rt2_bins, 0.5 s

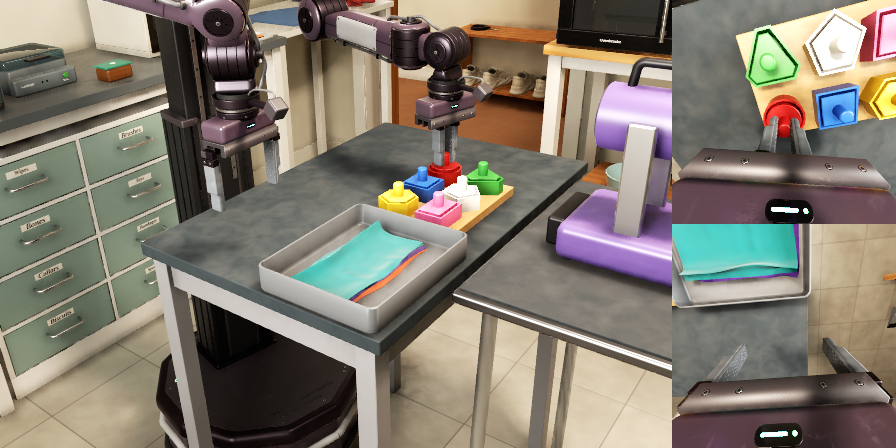R 417 -197 135, 0 0 -100, 26 -97 0, 110. L 416 236 68, 0 0 -100, -5 -100 0, 17. Base. Camera 1307 -673 570, -72 52 -45, 60 80 -5

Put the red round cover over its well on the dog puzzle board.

0 128 128 128 128 128 128 1 128 128 125 128 128 128 163 128 128 128
